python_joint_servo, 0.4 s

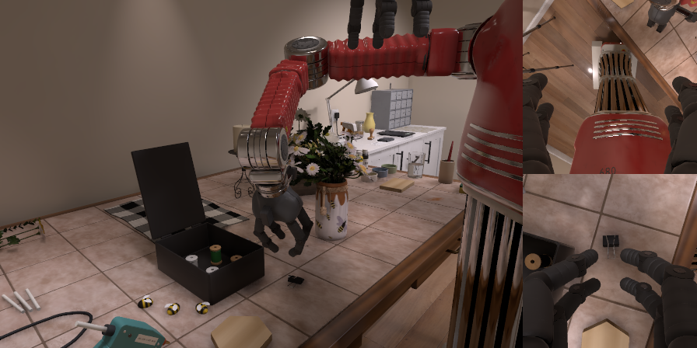R joints 92 16 -117 92 -85 87 102, 437 -128 121, -18 -37 -91, -89 46 -1, 22, tips 18 -19 146, 18 19 147, -18 19 147, -18 -19 147. L joints 123 27 -81 113 -55 99 1, 325 59 501, 0 0 -100, 0 -100 0, 126, tips 18 74 147, 18 -74 147, -18 -74 147, -18 74 147. Torso joints 504. Camera 479 543 448, 1 -97 -26, -100 0 -2
right.servo_j([1.609, 0.285, -2.035, 1.600, -1.492, 1.527, 1.772])
right.gripper.move(0.022)
right.move_thumb(0.018, -0.019, 0.146)
right.move_index(0.018, 0.019, 0.147)
right.move_middle(-0.018, 0.019, 0.147)
right.move_ring(-0.018, -0.019, 0.147)
left.servo_j([2.144, 0.480, -1.407, 1.976, -0.953, 1.735, 0.019])
left.gripper.move(0.126)
left.move_thumb(0.018, 0.074, 0.147)
left.move_index(0.018, -0.074, 0.147)
left.move_middle(-0.018, -0.074, 0.147)
left.move_ring(-0.018, 0.074, 0.147)
torso.move(0.504)

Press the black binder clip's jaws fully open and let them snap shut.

right.servo_j([1.565, 0.285, -2.065, 1.585, -1.533, 1.497, 1.750])
right.move_thumb(0.018, -0.020, 0.146)
right.move_index(0.018, 0.018, 0.146)
right.move_middle(-0.018, 0.018, 0.146)
right.move_ring(-0.018, -0.018, 0.146)
left.servo_j([2.143, 0.481, -1.407, 1.977, -0.953, 1.735, 0.019])
